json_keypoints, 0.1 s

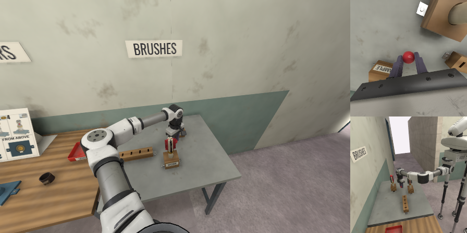R 759 -138 65, 0 1 -100, -52 85 1, 30. Base. Camera 255 -20 630, 79 -19 -59, -23 -97 0
{"arm": {"points": [758.7, -139.5, 184.5, 772.3, -159.8, 64.4, 746.0, -117.0, 64.7]}, "base": [0.0, 0.0, 0.000]}

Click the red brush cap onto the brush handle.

{"arm": {"points": [753.3, -137.0, 238.5, 758.8, -144.7, 118.5, 748.4, -127.4, 118.6]}}
